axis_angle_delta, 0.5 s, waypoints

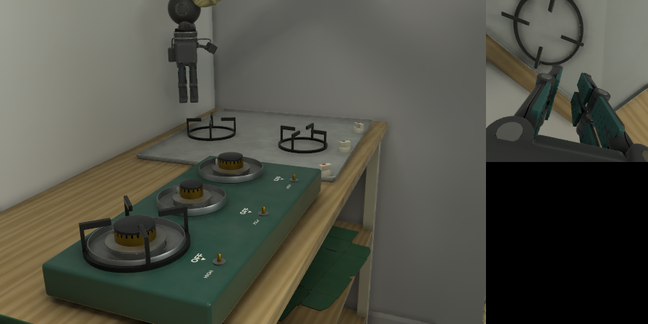R 882 -508 136, 0 0 -100, -20 98 0, 25. Camera 545 884 417, 13 -94 -32, -99 -13 -1

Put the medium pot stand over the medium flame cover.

position: 0.3 -5.6 -2.0; rotation: -0.07 0.04 -1.00 2.8
